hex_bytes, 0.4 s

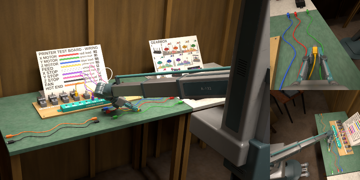R 34 868 1748, 82 53 22, 27 0 -96, 15. Base. Camera 1691, 2 40 92, 100 -4 0

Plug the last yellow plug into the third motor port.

8C782472C7B27CF889EB8800800800
